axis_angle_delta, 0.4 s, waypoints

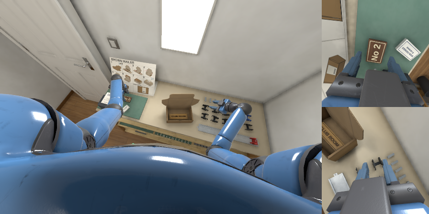R 543 -331 1018, 48 42 -77, 86 -41 31, 40. L 575 410 919, -1 -1 -100, -100 9 1, 72. Base. Head 9 63. Camera 93 10 1751, 45 7 -89, 15 -99 0

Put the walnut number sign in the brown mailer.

right position: 0.0 0.0 0.0
left position: -0.1 0.0 -4.3; rotation: -0.02 -0.83 0.56 0.9
base: 0.0 0.0 0.0
